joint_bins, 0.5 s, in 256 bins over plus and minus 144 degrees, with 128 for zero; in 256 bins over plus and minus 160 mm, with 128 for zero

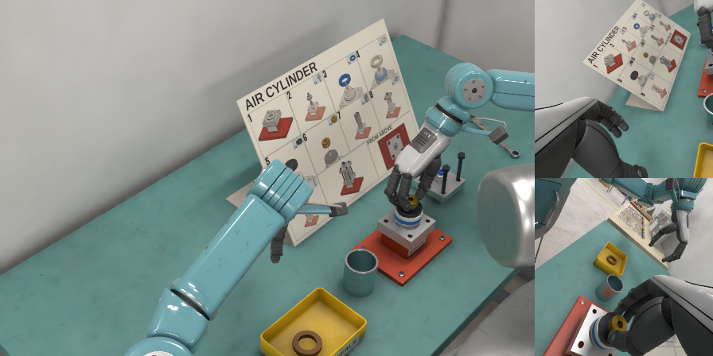R joints 121 42 -91 99 122 -66 -36, 514 -102 128, 0 -1 -100, 0 100 -1, 20, tips 15 29 124, 24 63 125, 7 65 125. L joints 116 54 -72 120 79 -86 50, 525 190 172, 0 0 -100, -96 28 0, 57, tips 15 -10 124, 21 -83 126, 4 -83 125. Torso joints 151. Base. Camera -159 616 1005, 64 -40 -66, -52 -85 0

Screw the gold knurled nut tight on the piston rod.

143 128 114 145 98 136 196 12 129 128 127 128 128 128 128 128 128 128 128 128 128 128 128 128 154 128 128 128 128 128 128 128 128 128 128 128 128 128
